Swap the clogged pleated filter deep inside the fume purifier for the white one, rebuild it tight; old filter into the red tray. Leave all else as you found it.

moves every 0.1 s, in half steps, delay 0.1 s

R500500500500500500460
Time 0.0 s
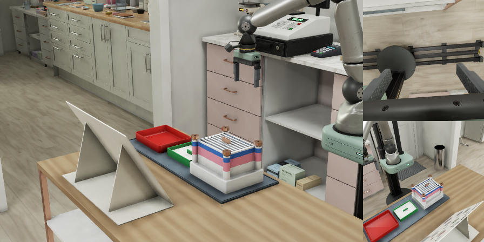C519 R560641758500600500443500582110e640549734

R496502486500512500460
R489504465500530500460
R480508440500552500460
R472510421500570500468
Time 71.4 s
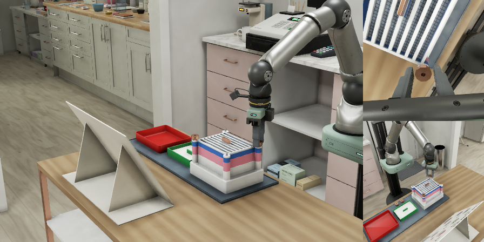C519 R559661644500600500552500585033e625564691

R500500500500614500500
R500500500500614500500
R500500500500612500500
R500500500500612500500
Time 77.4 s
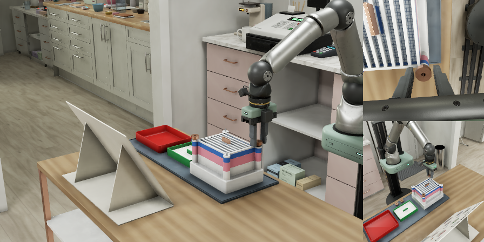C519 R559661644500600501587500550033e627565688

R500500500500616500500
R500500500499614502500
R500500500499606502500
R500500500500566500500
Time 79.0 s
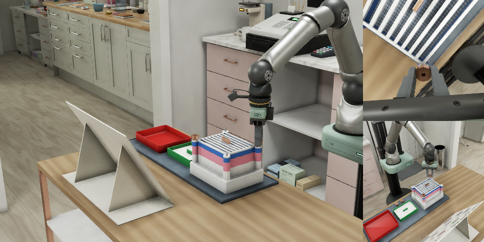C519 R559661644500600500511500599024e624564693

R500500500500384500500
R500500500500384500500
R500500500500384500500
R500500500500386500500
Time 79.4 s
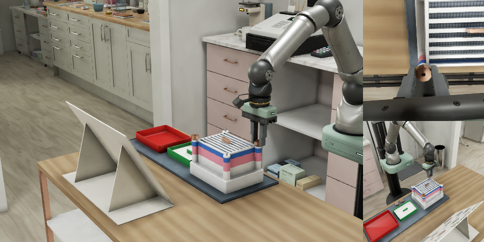C519 R559661644500600500430500571024e621564697

R500500500500386500500
R500500500500384500500
R500500500500384500500
R500500500500384500500
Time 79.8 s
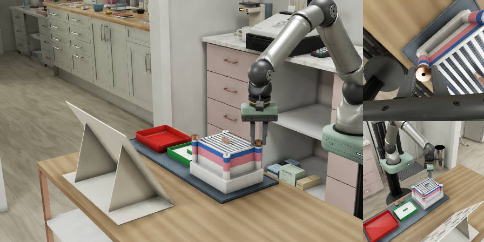C519 R559661644500600500400500492024e617564702

R500500500500384500500
R500500500500384500500
R500500500500384500500
R500500500500384500500
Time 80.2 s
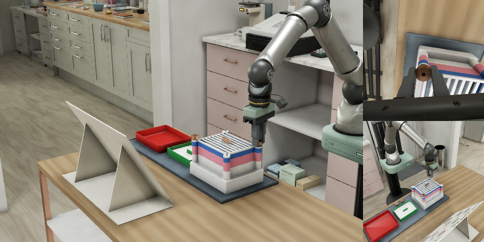C519 R559661644500600500443500418024e613565706

R500500500500384500500
R500498500500386500500
R500496500500394500500
R500496500500434500500
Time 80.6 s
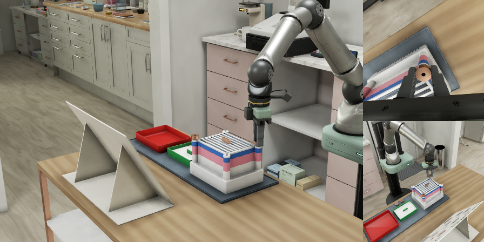C519 R559661644500600500526500404024e608567711

R500496500500476500500
hold
hold
R500498500500550500510
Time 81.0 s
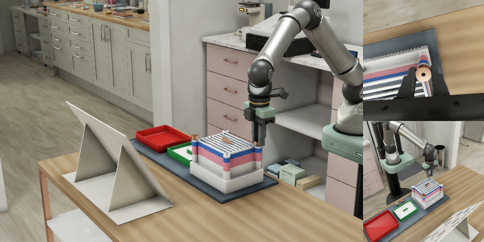C519 R559661644500600500545500411024e606568713

R500500500500600500509
R500500500500616500500
R500502500500616500500
R500502500500616500500
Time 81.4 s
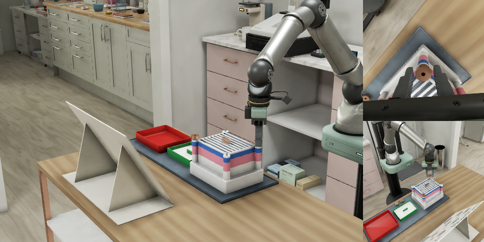C519 R559661644500600500477500403033e610566709

R500500500500616500500
R499500502500616500500
R502500501501616498500
R502500501501616498500
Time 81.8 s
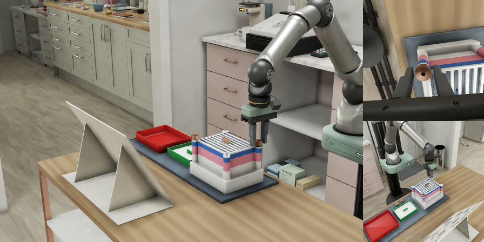C519 R559661644500600499410499457033e614564705

R500500500502616501500
R500500500502616501500
R500500500500616500500
R500500500500616500500
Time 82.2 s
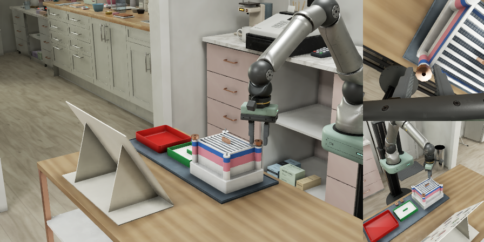C519 R559661644500600500409500542033e618564700

R500500500500616500500
R500502500500618500500
R499500502500616500500
R500500500500616500500
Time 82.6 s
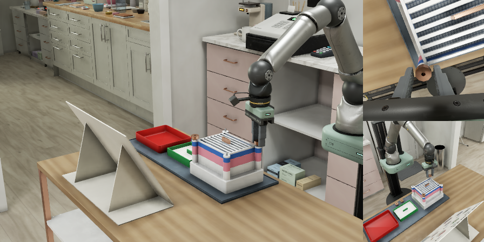C519 R559661644500600500476500597033e622564696

R500500500500616500500
R500500500500616500500
R500500500500616500500
R500500500500616500500
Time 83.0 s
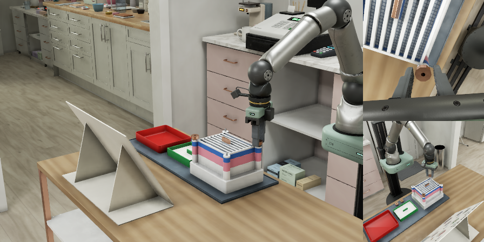C519 R559661644500600500560500580033e626564691

R500500500500616500500
R500500500500616500500
R501500498500616500500
R500500500500618500500
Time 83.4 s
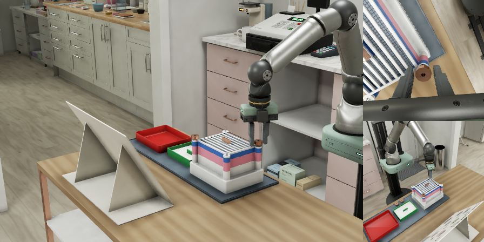C519 R559661644500600500600500504033e630565686

R500500500500608500500
R500500500500568500500
R500500500500516500467
R500500500500454500500
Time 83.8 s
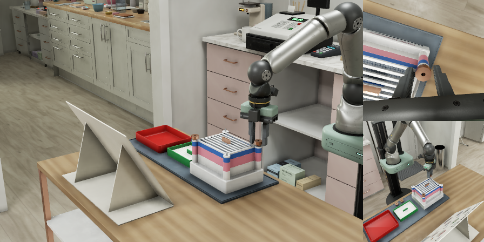C519 R559661644500600500583500445033e633567682

R500500500500406500500
R500500500500386500500
R500500500500382500500
R500500500500384500500
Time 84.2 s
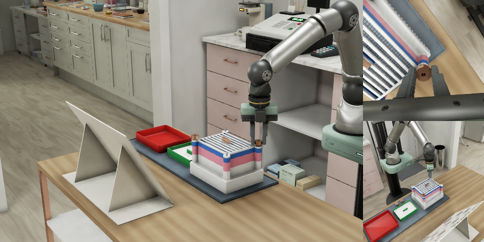C519 R559661644500600500599500510025e630565685

R500500500500384500500
R500500500500382500500
R500500500500384500500
R500500500500384500500
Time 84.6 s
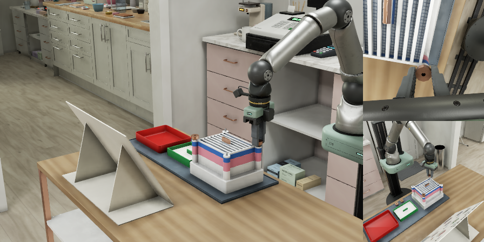C519 R559661644500600500554500584025e626564690

R500500500500384500500
R500500500498384499500
R500500500501384498500
R500500500500384500500
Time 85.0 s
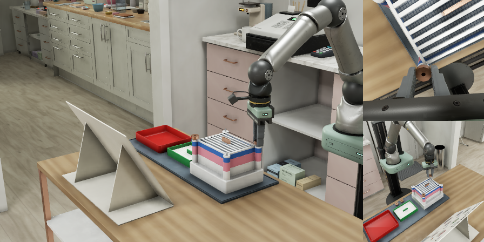C519 R559660644500600500470500595025e623564695

R500500500500384500500
R502500501500382500500
R500500500500382500500
R500500500500384500500
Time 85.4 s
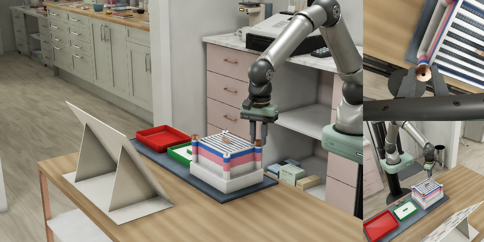C519 R559660644500600500407500536024e619564700

R500500500500384500500
R500500500500384500500
R500500500500384500500
R500500500500384500500
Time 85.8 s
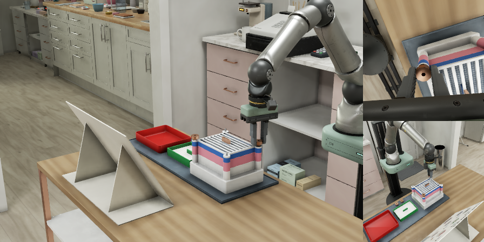C519 R559660644500600500413500451024e615564704

R500500500500382500500
R500500500500384500500
R500500500500384500500
R500498500500384500500
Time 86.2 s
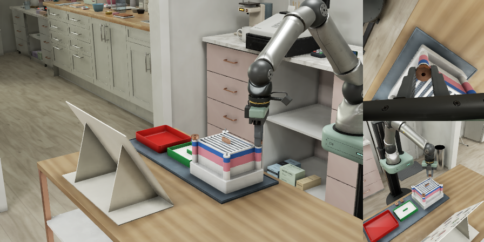C519 R559660644500600500483500401024e611566708

R500496500498392499500
R500496500498432499500
R500496500500476500500
hold
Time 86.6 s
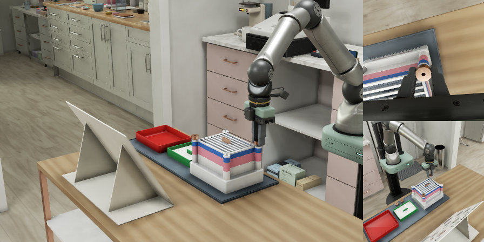C519 R559660644500600500545500411024e607567713

hold
R500498500500550500510
R500500500500598500509
R500502500500614500500
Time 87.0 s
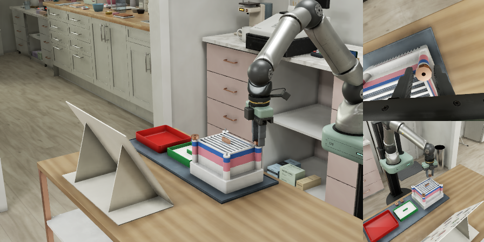C519 R559660644500600500521500402034e607567712

R500504500500616500500
R500500500500618500500
R500500500500616500500
R500500500500616500500
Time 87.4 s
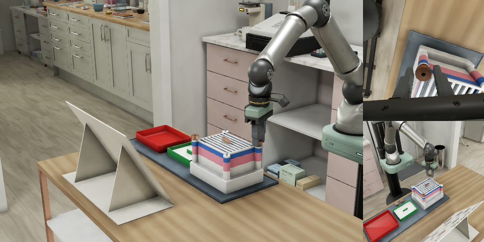C519 R559660644500600500437499422033e612565707

R500500500501616498500
R502500501501616498500
R499500502502618501500
R500500500502616501500
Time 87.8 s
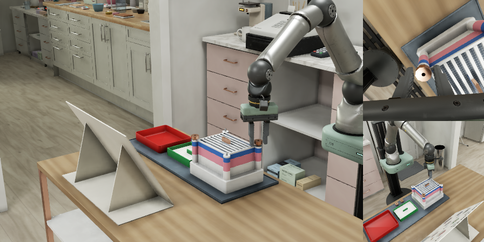C519 R559660644500600500400500499033e616564702

R500500500500616500500
R500500500500616500500
R500500500500616500500
R500502500500616500500
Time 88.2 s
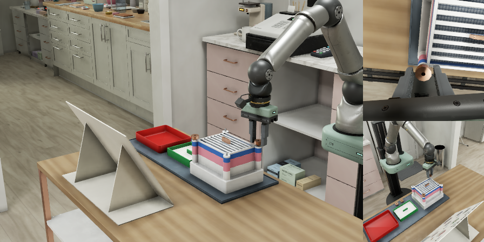C519 R559660644500600500436500577033e620564698

R500500500500618500500
R500500500500616500500
R500500500500608500500
R500500500500566500500
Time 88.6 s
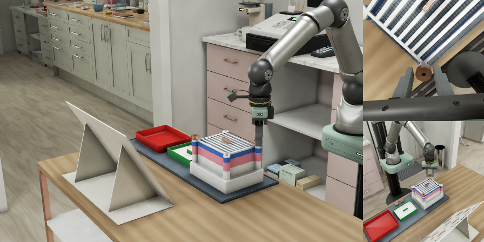C519 R559660644500600500519500598033e624564693

R500500500500516500467
R499500502500456500500
R500500500500408500500
R500500500500390500500
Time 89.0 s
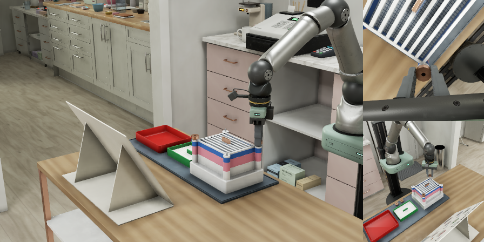C519 R559660644500600500514500599024e625564693

R500500500500386500500
R500500500500386500500
R500500500500386500500
R500500500500386500500
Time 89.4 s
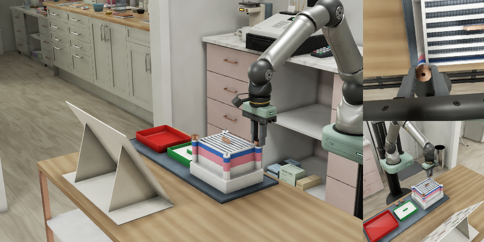C519 R559660644500600500434500575024e621564697

R500500500500386500500
R500500500500386500500
R500500500500386500500
R500500500500388500500
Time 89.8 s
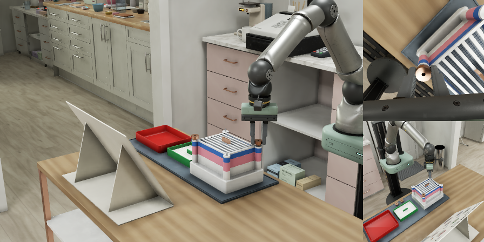C519 R559660644500600500400500498024e617564701

R500500500500388500500
R500500500500386500500
R500500500500386500500
R500498500498386499500
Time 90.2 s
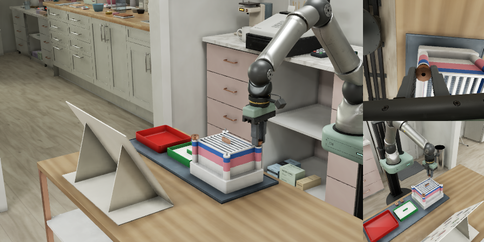C519 R559660644500600500437500423024e613565706

R500496500498396499500
R500496500500434500500
R500498500
hold
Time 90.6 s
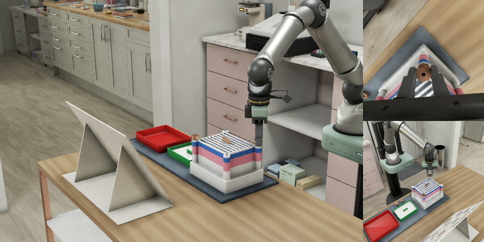C519 R559660644500600500493500400024e610566710

hold
R500486500
R498472506500504500500
R488470523500518500500
